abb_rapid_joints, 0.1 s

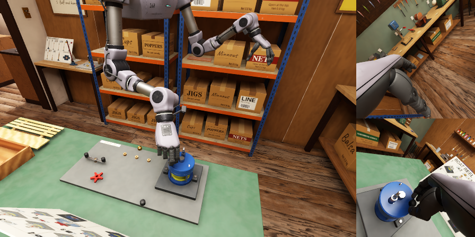R joints -4 10 89 -20 -58 51, 445 -408 134, 2 -3 -100, 75 -66 3, 22, tips 15 28 124, 22 65 125, 5 65 125, -11 40 66, -27 38 59. L joints 16 13 113 12 -92 5, 530 326 354, 0 0 -100, -100 0 0, 96, tips 15 12 123, 26 -105 124, 5 -106 125, -16 -106 122, -40 -102 103. Torso joints 668. Base. Camera 708 -795 612, -45 71 -55, 83 55 4
T_ROB_R: MoveAbsJ [-4.1,10.1,89.3,-20.0,-58.3,51.1], vmax, fine, tool0;
T_ROB_R: g_MoveTo 21.6;
T_ROB_R: Set_thumb [15.0,28.5,124.0];
T_ROB_R: Set_index [22.1,65.1,124.7];
T_ROB_R: Set_middle [5.0,65.1,124.9];
T_ROB_R: Set_ring [-11.3,39.9,65.9];
T_ROB_R: Set_little [-27.1,38.0,59.0];
T_ROB_L: MoveAbsJ [16.2,12.8,113.0,12.1,-91.7,5.1], vmax, fine, tool0;
T_ROB_L: g_MoveTo 96.0;
T_ROB_L: Set_thumb [15.0,12.0,123.1];
T_ROB_L: Set_index [25.9,-105.4,124.4];
T_ROB_L: Set_middle [5.0,-106.2,125.3];
T_ROB_L: Set_ring [-16.1,-106.3,121.7];
T_ROB_L: Set_little [-39.7,-102.0,103.2];
Set_torso [667.6];
Set_base [0.0,0.0,0.0];

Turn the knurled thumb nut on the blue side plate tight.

T_ROB_R: MoveAbsJ [-7.8,17.4,93.4,2.3,-48.4,23.8], vmax, fine, tool0;
T_ROB_R: g_MoveTo 21.5;
T_ROB_R: Set_thumb [15.0,30.3,124.0];
T_ROB_R: Set_index [22.1,64.5,124.7];
T_ROB_R: Set_middle [5.0,63.1,124.9];
T_ROB_R: Set_ring [-11.5,39.8,65.4];
T_ROB_R: Set_little [-27.2,37.9,59.1];
T_ROB_L: MoveAbsJ [16.2,12.8,113.0,12.0,-91.7,5.0], vmax, fine, tool0;
Set_base [-0.1,-0.1,0.0];
